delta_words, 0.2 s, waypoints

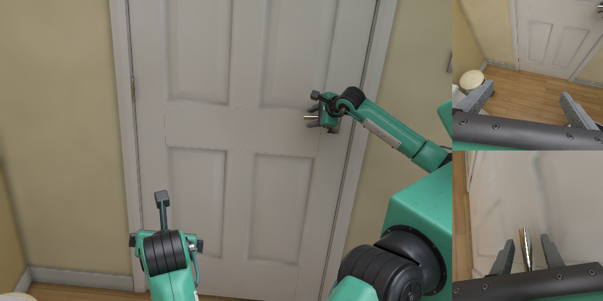R 326 918 1592, -43 66 61, 7 -65 75, 44. L -95 769 814, -8 59 80, 99 10 2, 110. Camera 1932, 2 56 83, 100 -4 0

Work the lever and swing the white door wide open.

R right 0 tipaway 0 close 40 L right 0 tipaway 0
